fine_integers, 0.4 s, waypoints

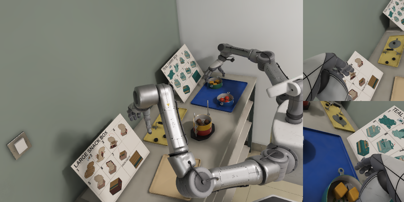R 635 -664 869, 0 0 -100, 74 67 0, 104, tips 8 -19 127, 25 122 129, 7 121 130, -11 122 126. L 603 349 1251, 0 0 -100, -87 50 0, 104, tips 9 10 133, 25 -112 135, 7 -113 135, -11 -113 131. Base. Camera 28 1085 1995, 47 -68 -56, -87 -48 -15
63528,-66354,86889,-12679,-28734,0,10370,785,-1883,12740,2503,12182,12918,672,12147,13018,-1091,12194,12604,60292,34883,125135,15738,-27170,70,10370,877,993,13308,2488,-11243,13486,650,-11259,13530,-1131,-11319,13130,0,0,0

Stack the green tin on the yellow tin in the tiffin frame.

63228,-66274,83944,-13049,-28554,-2,10370,751,-1895,12728,2506,12186,12915,673,12190,12936,-1088,12195,12600,60289,34878,125140,15739,-27169,75,10370,877,993,13309,2488,-11243,13486,650,-11259,13530,-1131,-11319,13130,0,-12,-4
